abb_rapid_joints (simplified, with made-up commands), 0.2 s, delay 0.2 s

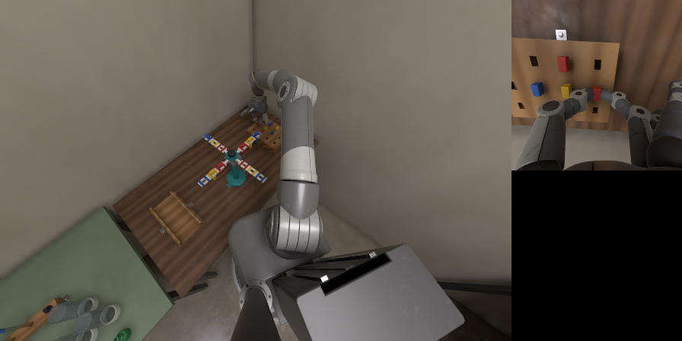R joints 28 67 30 58 -53 75 -48, 751 -176 89, -3 -2 -100, 89 46 -3, 8, tips 0 -16 176, 30 122 160, 0 15 177, -30 118 162. Torso joints 756. Base. Camera 2 133 869, 47 -18 -86, -36 -93 0
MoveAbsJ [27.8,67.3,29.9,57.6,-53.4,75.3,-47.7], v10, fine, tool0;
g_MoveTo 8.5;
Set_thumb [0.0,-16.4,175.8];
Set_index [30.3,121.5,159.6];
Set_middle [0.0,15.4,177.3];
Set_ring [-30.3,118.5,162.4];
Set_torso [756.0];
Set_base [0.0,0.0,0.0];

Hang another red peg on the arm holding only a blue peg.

MoveAbsJ [30.1,62.1,31.4,61.7,-51.5,74.6,-48.0], v200, fine, tool0;
g_MoveTo 0.0;
Set_thumb [0.0,4.6,166.0];
Set_index [30.3,108.8,168.8];
Set_middle [0.0,-15.9,161.5];
Set_ring [-30.3,109.6,169.2];
Set_base [0.3,0.0,0.0];
